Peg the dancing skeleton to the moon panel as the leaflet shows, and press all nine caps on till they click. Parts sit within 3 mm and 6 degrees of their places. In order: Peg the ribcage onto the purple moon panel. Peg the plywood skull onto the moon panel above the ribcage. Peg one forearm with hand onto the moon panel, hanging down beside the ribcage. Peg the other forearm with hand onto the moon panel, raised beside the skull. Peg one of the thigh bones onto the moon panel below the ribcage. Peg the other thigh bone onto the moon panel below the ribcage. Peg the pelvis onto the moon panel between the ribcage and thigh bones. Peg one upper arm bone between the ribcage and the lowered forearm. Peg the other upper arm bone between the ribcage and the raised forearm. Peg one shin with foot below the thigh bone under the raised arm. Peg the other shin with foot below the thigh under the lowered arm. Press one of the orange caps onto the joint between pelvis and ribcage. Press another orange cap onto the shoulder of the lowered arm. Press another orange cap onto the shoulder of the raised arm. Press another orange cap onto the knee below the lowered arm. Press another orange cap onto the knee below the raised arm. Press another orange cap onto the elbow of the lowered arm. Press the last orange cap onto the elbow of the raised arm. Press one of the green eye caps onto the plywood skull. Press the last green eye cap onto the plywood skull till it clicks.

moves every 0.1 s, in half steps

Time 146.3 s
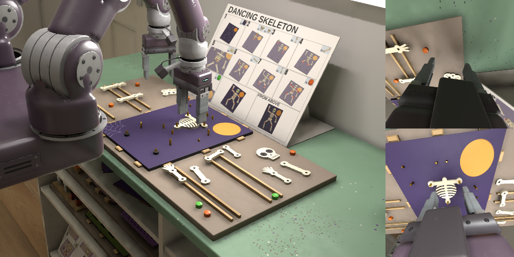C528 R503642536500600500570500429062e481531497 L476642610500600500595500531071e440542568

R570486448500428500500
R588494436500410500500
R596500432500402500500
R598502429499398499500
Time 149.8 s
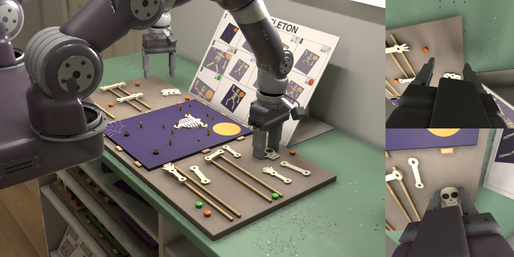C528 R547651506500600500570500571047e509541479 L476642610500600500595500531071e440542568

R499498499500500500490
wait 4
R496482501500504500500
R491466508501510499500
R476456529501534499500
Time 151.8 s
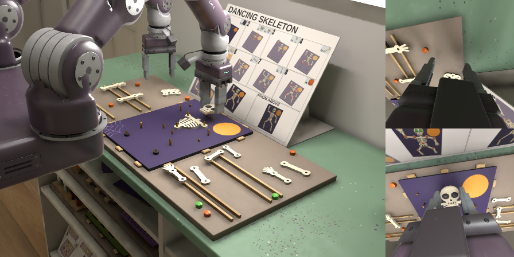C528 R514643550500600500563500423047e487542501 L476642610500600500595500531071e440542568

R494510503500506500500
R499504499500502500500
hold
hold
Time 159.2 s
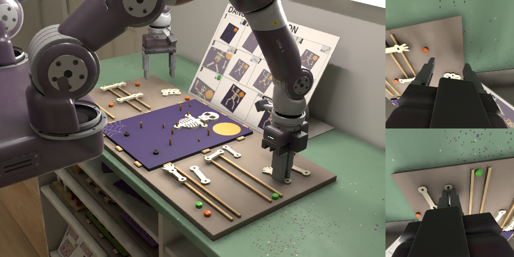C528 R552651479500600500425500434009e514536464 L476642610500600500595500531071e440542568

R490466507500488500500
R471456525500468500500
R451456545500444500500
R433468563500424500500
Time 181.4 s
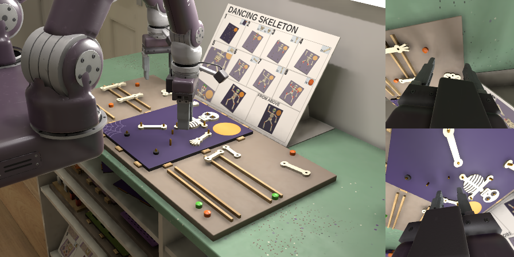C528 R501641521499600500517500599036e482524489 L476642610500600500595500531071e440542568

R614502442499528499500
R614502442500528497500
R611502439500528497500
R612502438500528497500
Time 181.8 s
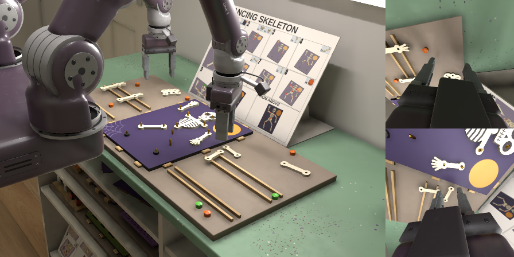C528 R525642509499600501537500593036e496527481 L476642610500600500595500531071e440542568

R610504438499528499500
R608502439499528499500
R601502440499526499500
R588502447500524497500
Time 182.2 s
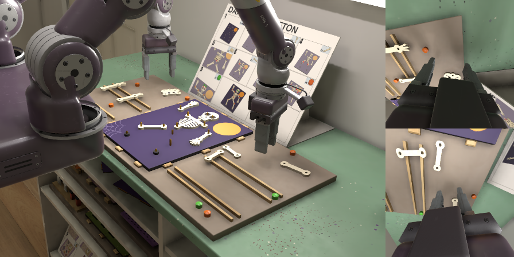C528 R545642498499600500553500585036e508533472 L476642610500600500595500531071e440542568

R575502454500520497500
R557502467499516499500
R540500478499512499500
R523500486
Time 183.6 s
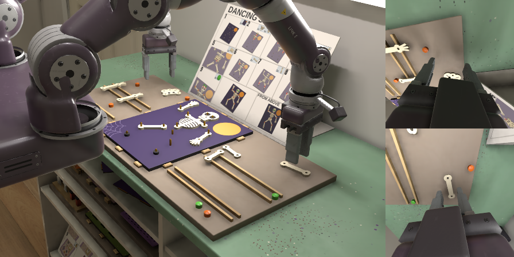C528 R562643489500600500566500575036e515538467 L476642610500600500595500531071e440542568

hold
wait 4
R497510500500500500491
R497524503
R499532501
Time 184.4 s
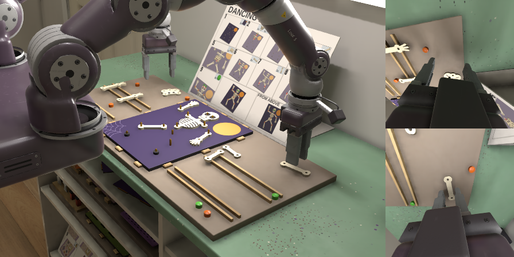C528 R562646489500600499566501575027e515540468 L476642610500600500595500531071e440542568

R499530499
R499520499501500499500
R497512500501500499473
hold
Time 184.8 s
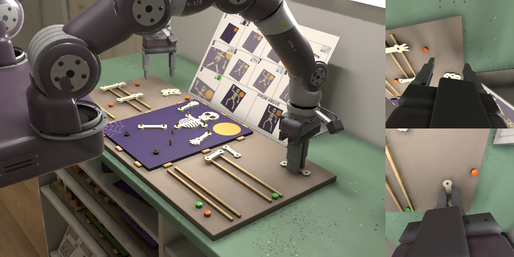C528 R562651489500600500566500575014e516544468 L476642610500600500595500531071e440542568

hold
hold
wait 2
R494486500
R487470504500504500500
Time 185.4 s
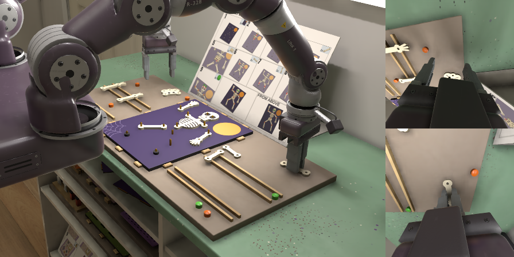C528 R561650490500600500566500575012e516543468 L476642610500600500595500531071e440542568

R467456515500514500500
R440454528500522500500
R417464541501530501500
R400478550500538503500
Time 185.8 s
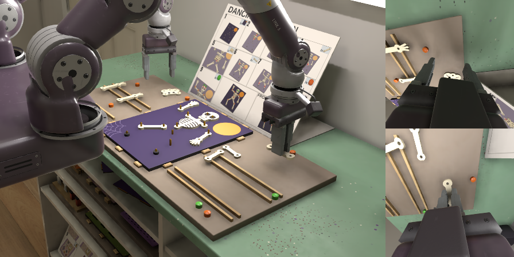C528 R550642495501600500576499565012e508533471 L476642610500600500595500531071e440542568

R390490554500542503500
R383496552501542501500
R379498551501542501500
R376498548501542501500
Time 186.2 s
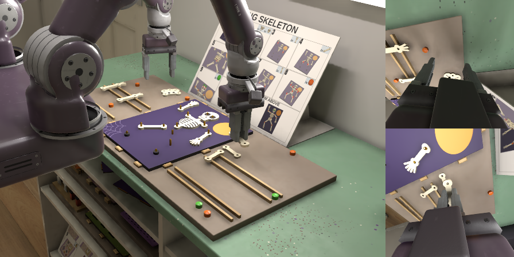C528 R527641506501600500592499538012e496525479 L476642610500600500595500531071e440542568

R376500545501542501500
R379500540500540503500
R388500531500536503500
R404500524503532503500
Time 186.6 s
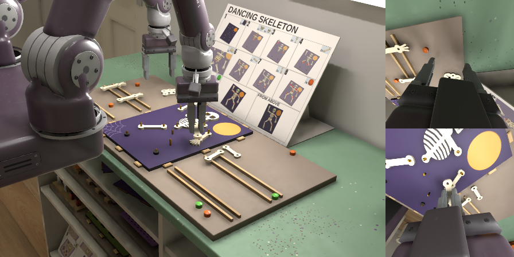C528 R502641514501600499599499510012e482522486 L476642610500600500595500531071e440542568

R426506516503524503500
R448510509501516501500
R467510504501510501500
R484506501
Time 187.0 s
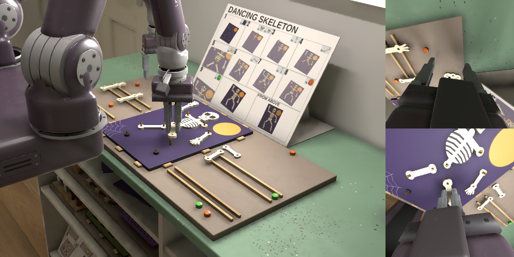C528 R490642517500600500600500497012e476522489 L476642610500600500595500531071e440542568

R493502499499502501500
hold
R499498499500500500500
hold
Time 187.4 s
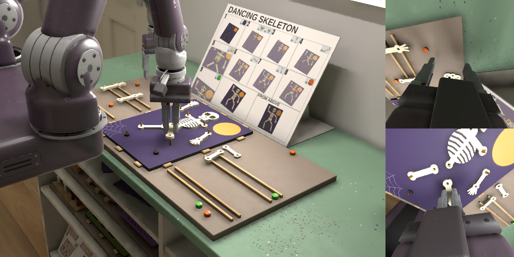C528 R489643517500600500600500496012e475522489 L476642610500600500595500531071e440542568

hold
R500498497
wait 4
R500500497 L509498483500502500500
R501502499 L520498466
R501504499 L530498451500504500500
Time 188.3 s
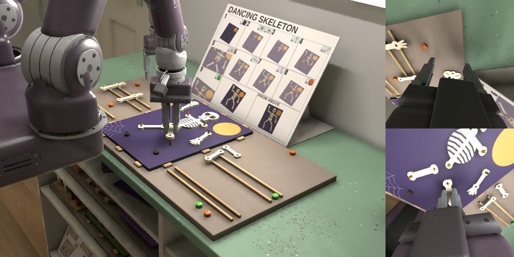C528 R489643517500600500600500496012e476522489 L478643607500600500595500530071e441542567

R500506497 L536496442500504500500
R500508497 L532498447500504500500
R500510497 L525502459
R499512499 L514512475499502499500
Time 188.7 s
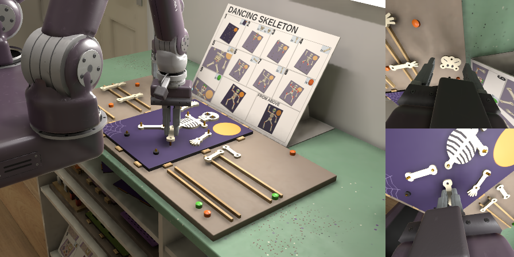C528 R490645517500600500600500496012e476524490 L485643596500600500596500527071e446540561

R499514499 L507524485
R499514499 L501528493
R499512499 L500526497
L499516499
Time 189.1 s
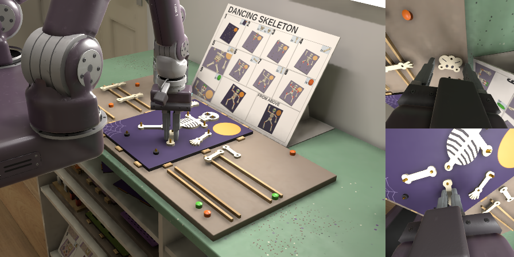C528 R489648517500600500600500496012e477526492 L486648595500600500596500527071e447544561

L499506499500500500460
R500500497 L499502499500500500460
L499498499501500499460
L499500499501500499490
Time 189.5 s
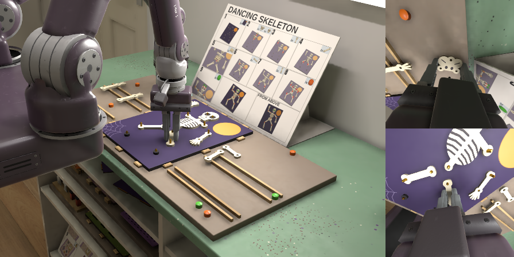C528 R489648517500600500600500496012e477526492 L486650595500600500596500527055e447545561

L499500499500500500490
L499500499500500500490
hold
hold
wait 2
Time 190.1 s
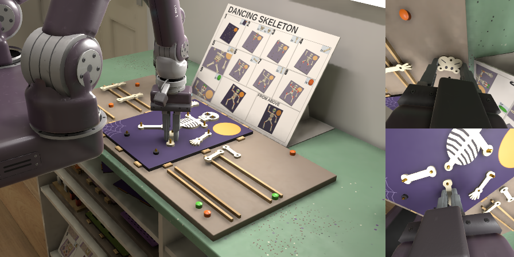C528 R489648517500600500600500496012e477526492 L486650595501600500596500527055e447545561

R499500499501500499510
R499500499501500499507
hold
hold
R499490499 L500490497
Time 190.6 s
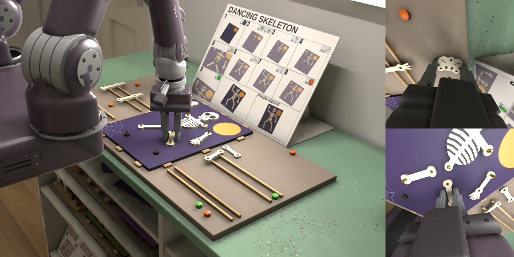C528 R489648517500600500600500496019e477526492 L486650595500600500596500527055e447545561

R500478497 L500476494500502500500
R506468494500504500500 L502460476500512500500
R517466489500510500500 L502452445500528500500
R536474474500522500537 L504458415500546500500
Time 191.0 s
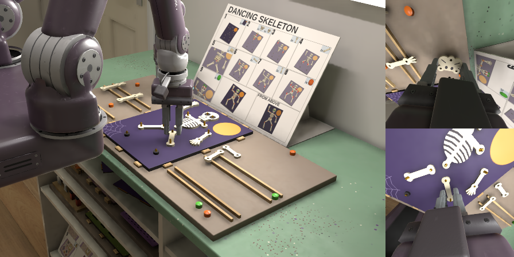C528 R491643516500600500600500493019e477522489 L486643590501600500599499517055e447538557

R558486457500536500500 L504472390499558501500
R574496444500548500500 L506484377499564501500
R581500437500552500500 L507494373499566501500
R577502436500552500500 L506498371499568501500
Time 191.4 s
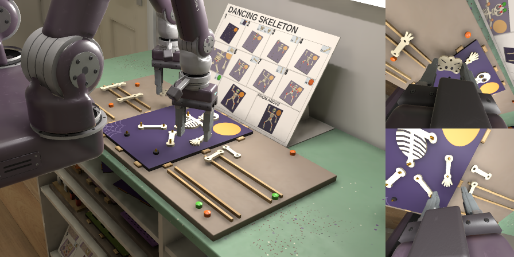C528 R506641506500600500592500462056e486521481 L488639565500600501596500472055e448528544

R564504440499546499500 L504498373497568500500
R550506451499538499500 L503498383497562500500
R536506462499528499500 L501500395497554500500
R523504475499518499500 L501502415500544500500
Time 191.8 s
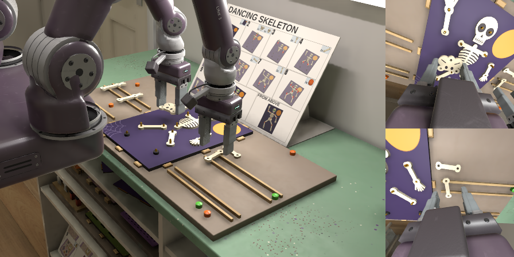C528 R517643496499600500578501437056e493522475 L489639540500600500574500433055e450525530

R510500487499508499500 L501508438500534500500
R504498496499504499500 L499512459497522500500
L499508479497512500500
L499502493
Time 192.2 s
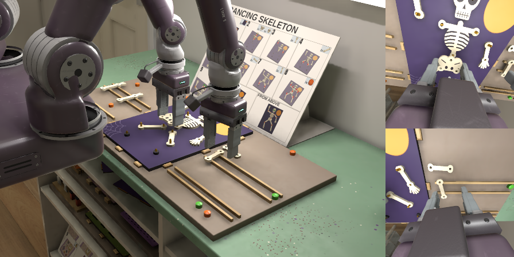C528 R519643494500600500575500434056e495523474 L490641531500600500561500421055e452526524

hold
hold
L499498499
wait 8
L501502499
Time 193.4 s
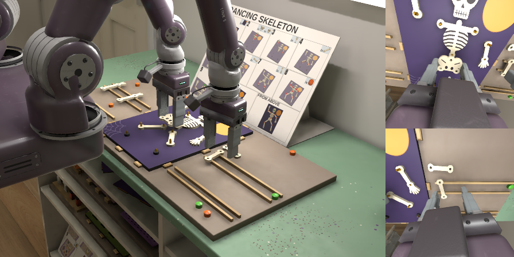C528 R519643494500600499575500434056e494523474 L490641530500600500561500421055e452526524

L503506497500498500500
hold
L499500499
hold
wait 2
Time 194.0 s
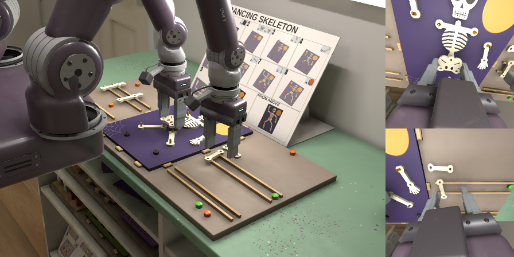C528 R519643494500600499575500434056e494523474 L490642530500600500562500421055e453527524

hold
hold
R490498510501500499468 L497500500500498500500
R483498517
R481498518500500500500 L499502501
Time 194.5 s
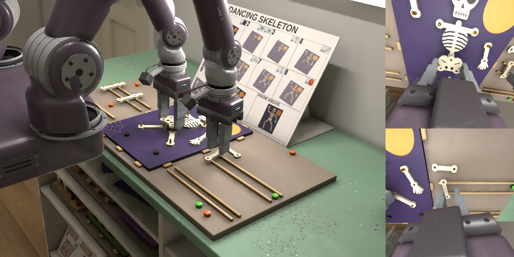C528 R517643496501600500575500434024e493523475 L490642530500600500562500422055e453527524

R484500515 L500504500
R490510510 L499508499
R496520504 L499512499
R497522500 L500512500
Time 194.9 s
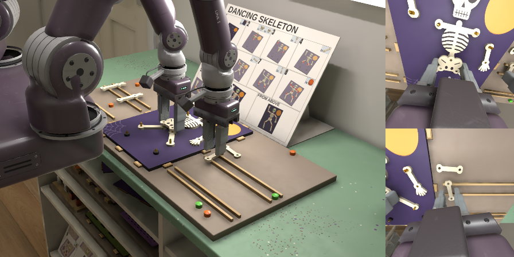C528 R516646498500600500575500434024e493524478 L491645530500600500562500422055e454528524

R499522499 L499512501
R500514500 L497506500
R499508499500500500476
hold
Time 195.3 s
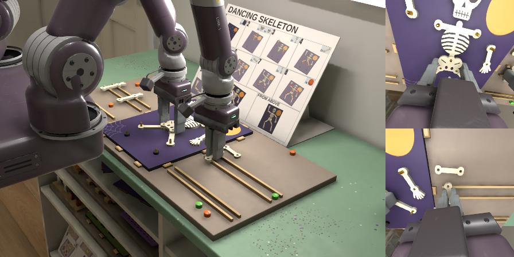C528 R516649498500600500575500434009e495527479 L491646530500600500562500422055e454529524

hold
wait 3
L497500500501500499510
L497500500501500499507
hold
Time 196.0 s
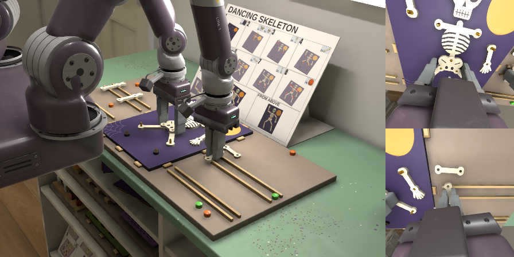C528 R516649498500600500575500434009e495527479 L490646530500600500562500422062e454529524

hold
L499490499
L497478500
R499492504500498500500 L490472513
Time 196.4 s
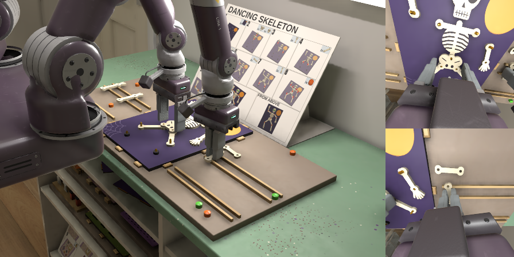C528 R516649498500600500575500434009e495527479 L490643530500600500562500422062e453528524

R497478508500492500500 L478472532
R494466528500478500500 L460478556499500501473
R491462554500456500500 L444488577
R489468578500436500500 L432496591500500500500
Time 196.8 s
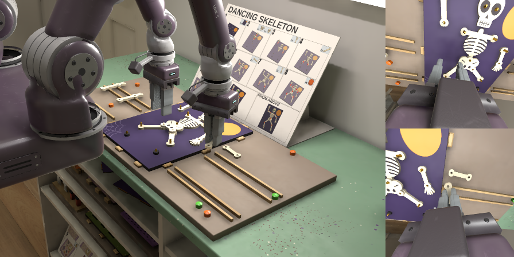C528 R515642506500600500588500453009e491524480 L481640544500600499562500422035e448523531

R486482589500424500500 L428500598
R485492588500424500500 L428500601
R486496578501432501500 L425500601501502501500
R488500562503444500500 L424502600
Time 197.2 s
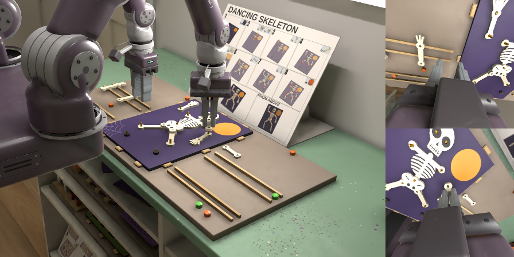C528 R512641524500600499600500504009e487527488 L466640565500600499561499421035e439522544

R491508545503458500500 L424502600
R495508530501474499500 L424502597
R497506514500486500500 L425502595503502500500
R499504504 L431504587
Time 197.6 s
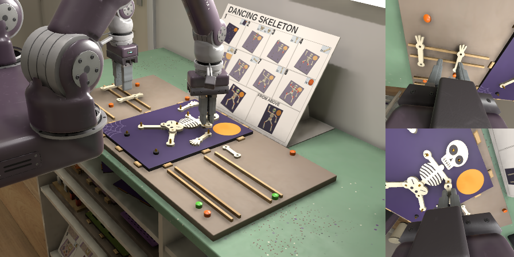C528 R511642529500600500598500522009e486531492 L452641584501600499561499421035e429523558

L440502576
R499498499 L451502559501500501500
L464500543
R500498497 L477500528
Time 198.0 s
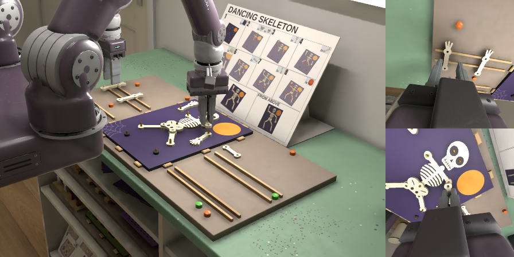C528 R511643530500600500598500522009e486531493 L441642598501600500561499421035e422525565

L487498513
L494498503
hold
hold
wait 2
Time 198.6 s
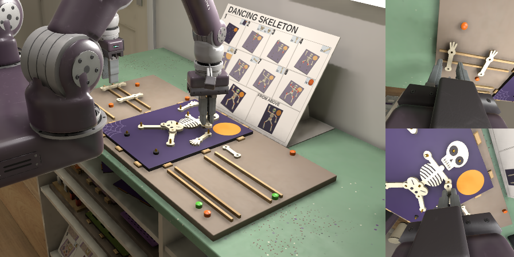C528 R511643530500600500598500522009e486531493 L439642599500600500561500421035e421526566

hold
R500498497 L501498496
hold
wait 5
R500502497
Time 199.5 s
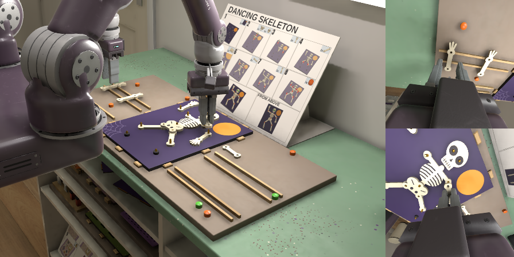C528 R511643530500600500598500522009e486531493 L440642599500600500561500421035e421526566

R500504497
R500506500
R499508499
R500510497
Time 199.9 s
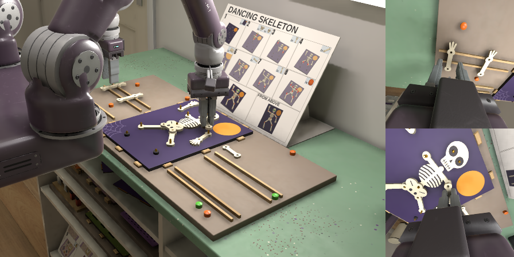C528 R511644530500600500598500522009e487532493 L440642599500600500561500421035e421526566

R500512497
R500512497
R499512499
hold
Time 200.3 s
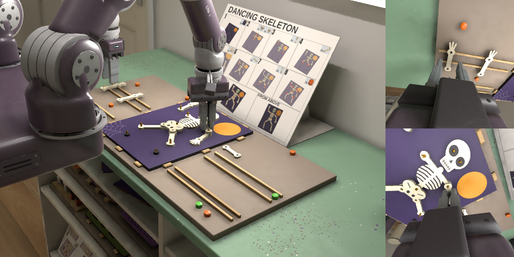C528 R511647530500600500598500522009e487534494 L440642599500600500561500421035e421526566

hold
R500500497
hold
R500500497500500500510
R500500497500498500507
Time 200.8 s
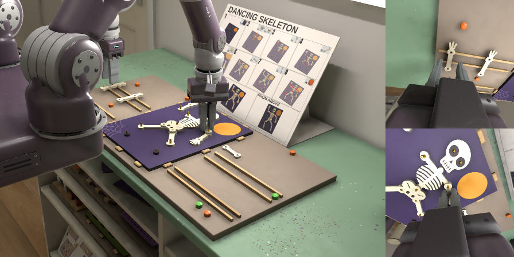C528 R511647530500600500598500522010e487534494 L440642599500600500561500421035e421526566

hold
hold
R499496499 L499498499
R499484499
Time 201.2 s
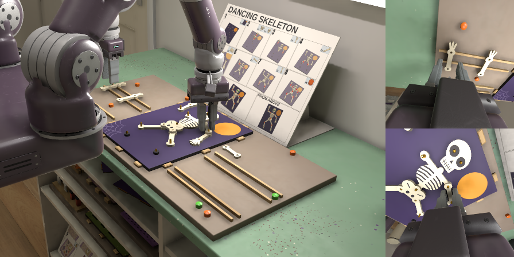C528 R511647530500600500597500523016e487534494 L440642599500600500561500421035e421526566

R500472494
R509470480500494500500
R519474465500486500520
R535484447500476500500
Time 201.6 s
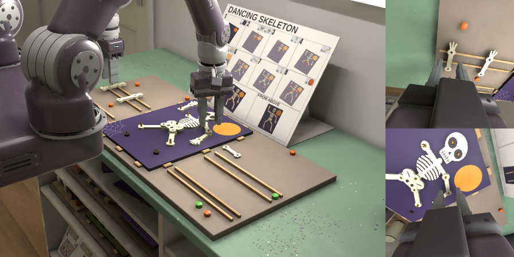C528 R514642525500600500596500529036e488530491 L440642599500600500561500421035e421526566

R543496430500470500500
R546502427500468500500
R543504433500470500500
R535506444500476500500
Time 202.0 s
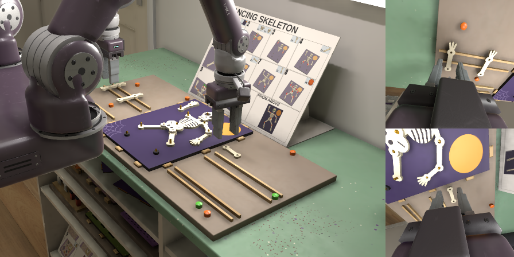C528 R523642513500600500588500548036e494528483 L440642599500600500561500421035e421526566

R525506459499482499500
R514502475499490499500
R506500486499496499500
R501500493500498500500
